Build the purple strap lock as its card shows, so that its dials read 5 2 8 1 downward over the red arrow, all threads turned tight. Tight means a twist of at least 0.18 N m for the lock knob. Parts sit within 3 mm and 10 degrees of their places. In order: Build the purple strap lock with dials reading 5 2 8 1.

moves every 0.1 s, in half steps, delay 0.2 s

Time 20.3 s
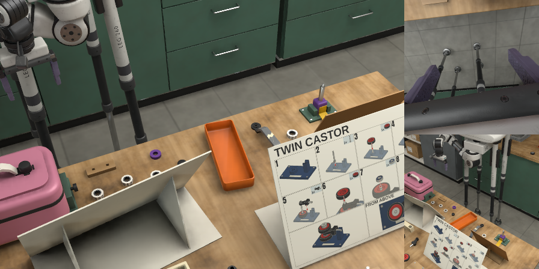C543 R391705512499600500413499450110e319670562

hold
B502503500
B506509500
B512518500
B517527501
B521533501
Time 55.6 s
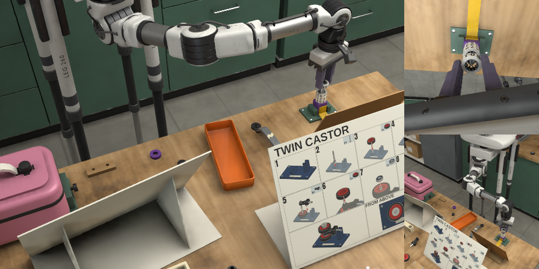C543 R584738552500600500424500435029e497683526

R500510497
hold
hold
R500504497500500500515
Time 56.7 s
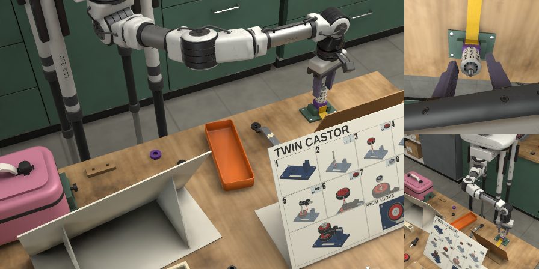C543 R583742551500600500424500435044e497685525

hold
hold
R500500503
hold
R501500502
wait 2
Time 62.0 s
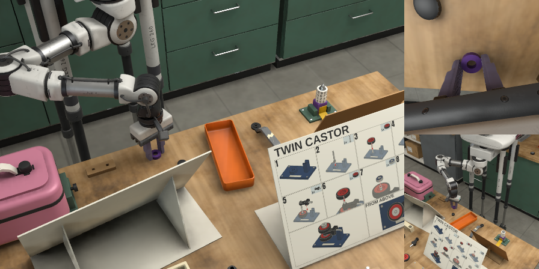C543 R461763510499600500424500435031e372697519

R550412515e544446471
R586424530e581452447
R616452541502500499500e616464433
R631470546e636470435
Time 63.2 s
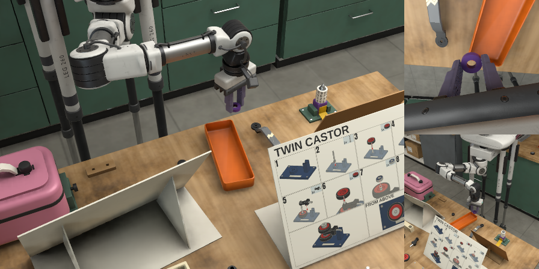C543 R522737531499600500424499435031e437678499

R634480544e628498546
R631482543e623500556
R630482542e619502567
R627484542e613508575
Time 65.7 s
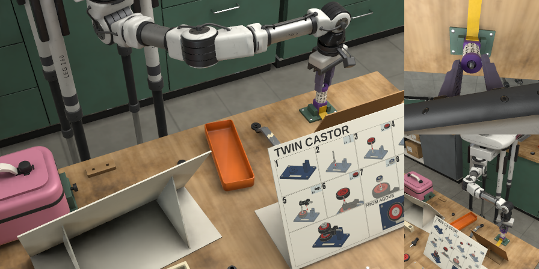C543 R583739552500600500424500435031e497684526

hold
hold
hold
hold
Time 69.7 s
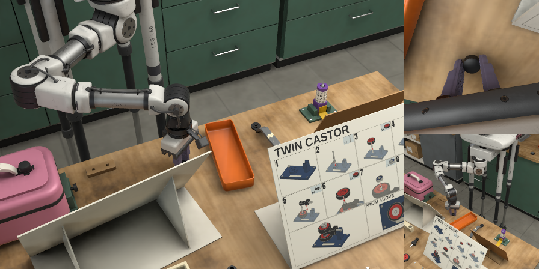C543 R481763499500600500448500414025e391697506

hold
R500486500
R503466500500496500500
R514438507500466500500e509466498
R530418517500432500500e529460491
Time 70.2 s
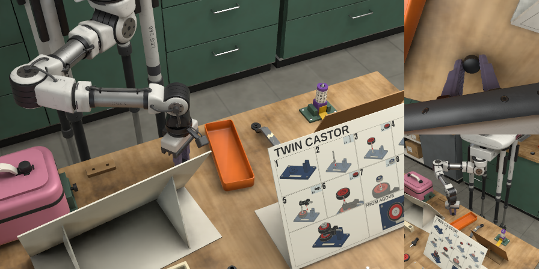C543 R481760499500600500449500414025e391695506

R557426530500410500500e558470479
R582448541500402500500e582486470
R597468549500398500500e601496467
R599476552500398500500e607498472
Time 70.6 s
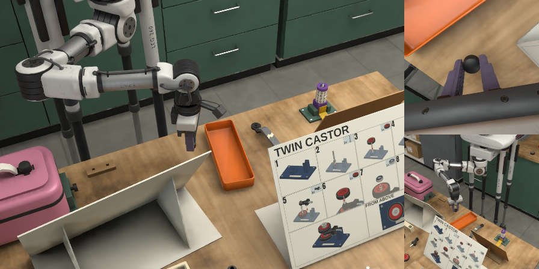C543 R493745505500600500508500400025e402689502

R601480554499398498500e610504478
R601482554499398498500e610506485
R599482552499398498500e613504494
R601482551500398500500e615502502
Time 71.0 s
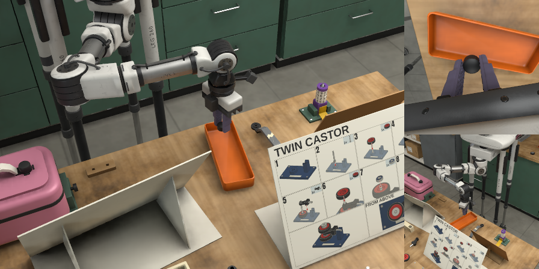C543 R512741515500600500568500427025e420689498

R601482551500398500500e617500511
R601482554500398497500e609500517
R599480552500398497500e604500524
R599480552500398497500e607500533
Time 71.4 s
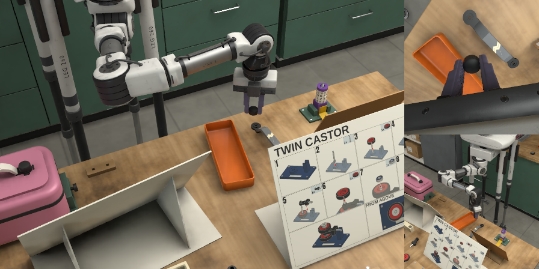C543 R536736527500600500600500504025e451689499

R599482552500398500500e606498541
R599482552499398498500e604500548
R601482551500398497500e599498555
R601484551500398497500e596494563
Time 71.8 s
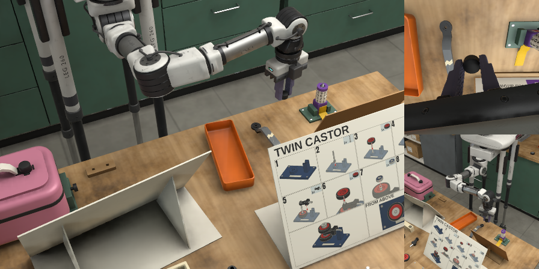C543 R558732539499600500569501572025e475689507

R598486551500400497500e591494570
R590490547500408497500e581498570
R564500532499434498500e557500554
R535510517499464498500e532502531
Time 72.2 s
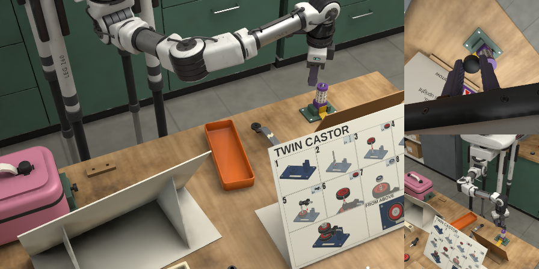C543 R579728550500600500503500600025e495688522

R514510504502484499500
R504504499
hold
hold
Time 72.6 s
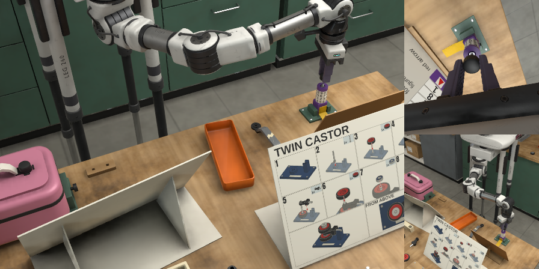C543 R584730552500600501486499599025e499689526

R498508501
R498514501
R498524501
R498528501
R500524500
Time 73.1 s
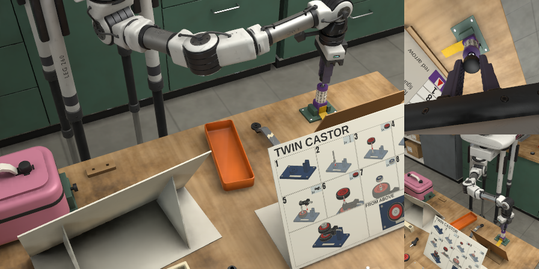C543 R584731552500600501486499599025e498690526

R500516500
hold
R500506500500500500500
hold
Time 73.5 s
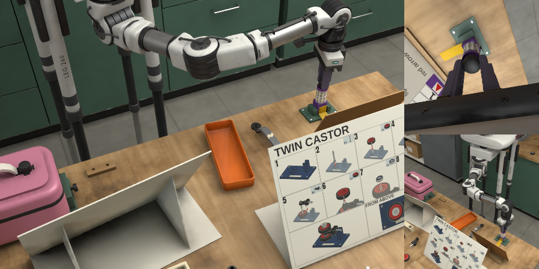C543 R583736552500600500486500599025e498693525

hold
R500506500500550500500e503496500
R500506500498600501500
R500506500498620501500e500496500
R500506500498622501500
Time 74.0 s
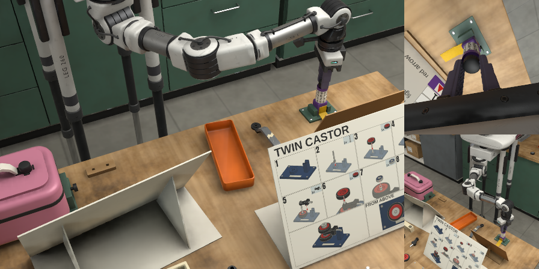C543 R583736552500600500511500599025e498692525

R500506500498622501500e500496500
R500506500500622503500
R500506500500622503500e503492503
R500506500498622504500
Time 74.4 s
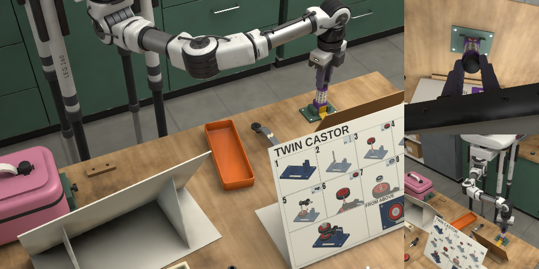C543 R583736552501600500578499563025e498691525

R499506498498622504500
R499506498500622503500e500498500
R499506498500622503500
R497506500500622503500e501492502
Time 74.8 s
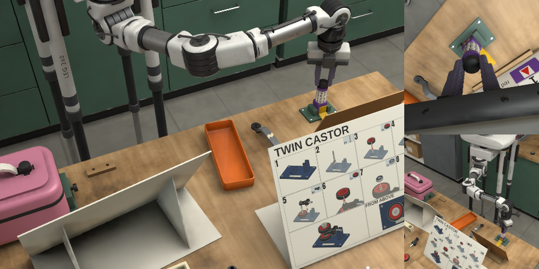C543 R584736552501600500595499468025e498690525

R497506500500620503500
R497506500501620504500e503496503
R497506500503622503500
R498506501501622502500e497490500
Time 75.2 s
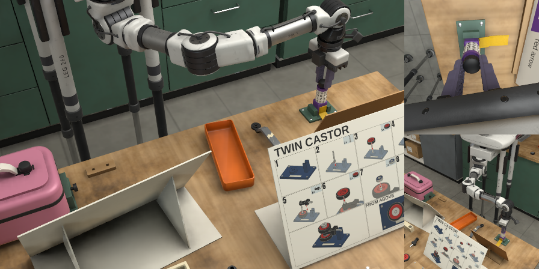C543 R584736552501600499545499411025e498689525

R498504501501622502500
R498504501501622502500
R498504501501622502500e501492502
R498504501501622502500
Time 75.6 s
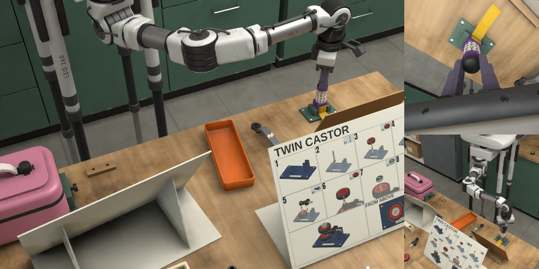C543 R584736552501600500458500409025e497687525

R498504501501622502500
R498504501501622502500e501492502
R500504503501622502500
R500504503501622502500e500488503
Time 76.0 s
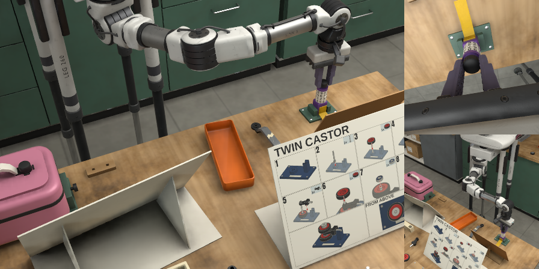C543 R584736552501600500401501487025e497685525

R500504503501620502500
R500504503500612503500e502488506
R500504503501572502500
hold
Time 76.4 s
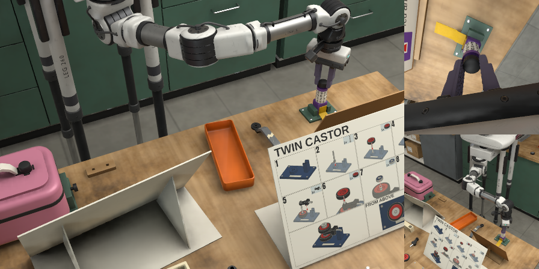C543 R583736552501600500421501561025e497683526

R501504502501504502500
hold
hold
R501504502501500502510
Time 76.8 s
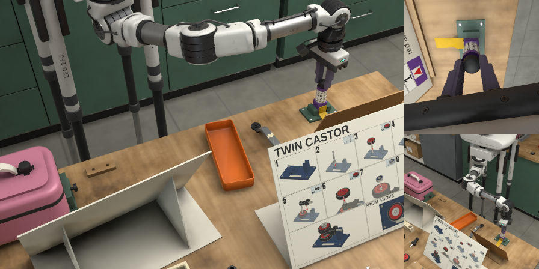C543 R583736552500600499444501583025e497682526

R501504502501500502508
hold
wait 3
R500502500500490500500
R498498501502450499500
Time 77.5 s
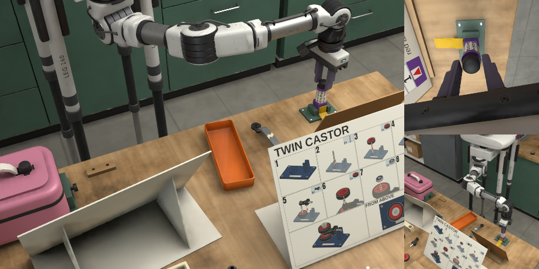C543 R584737552500600500445500583033e497682526

R500498500502406499500e500508497
R500500500500384500500
R500500500500380500500e503510500
R500500500502380499500
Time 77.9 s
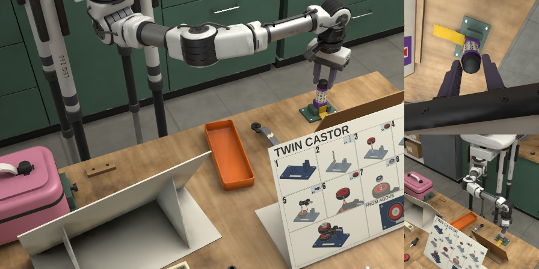C543 R583737552500600500413500549033e497684526

R500500500502380499500e502506499
R500500500500380500500
R500498500500380500500
R500500500500380500500e503510500
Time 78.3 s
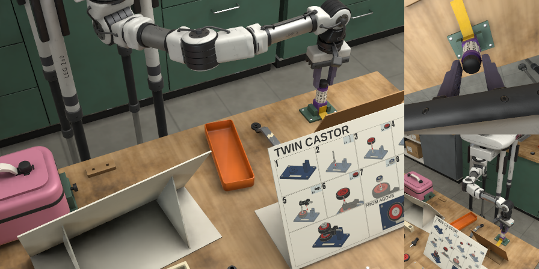C543 R583737552500600500407500462033e497686525

R499500498502380499500
R500500500502380499500e499504498
R500502500500380500500
R500500500500378500500e501504502
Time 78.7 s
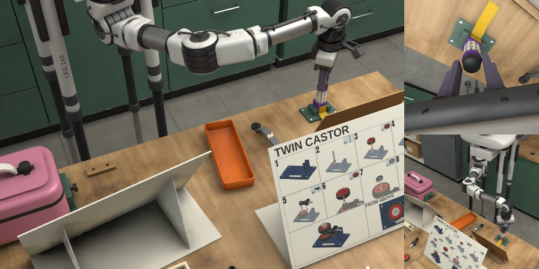C543 R583736552500600501482501402033e497688525

R500500500500378500500
R500498500502380499500e499506498
R500500500502380499500
R500500500500380500500e501502502
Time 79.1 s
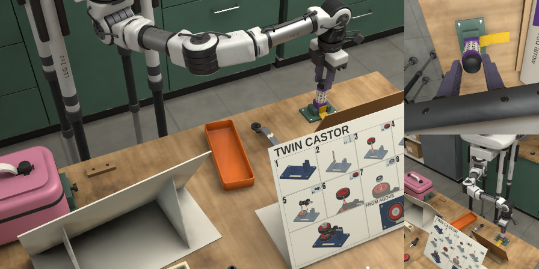C543 R583736552500600500558500418033e498689525

R500500500500380500500
R500498500502380499500e499504498
R500500500502380499500
R500500500502380499500e500502500
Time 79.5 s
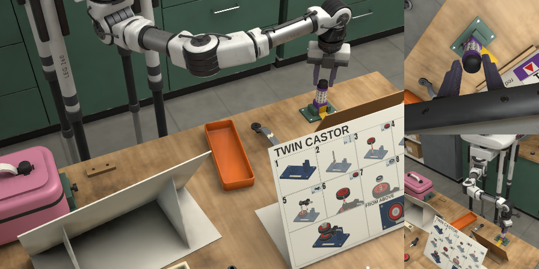C543 R583736552500600500600500494033e498691525

R500500500500388500467
R499500498499430498500
R500500500500474500500
hold
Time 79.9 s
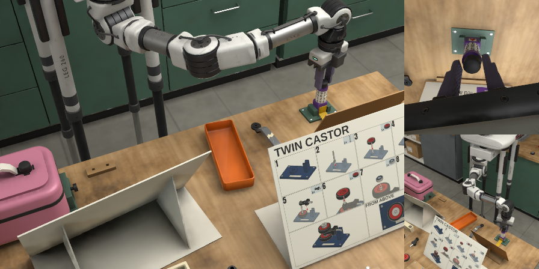C543 R583736552500600500570500571033e498692525

R501500502500500500500
R500500500
hold
hold
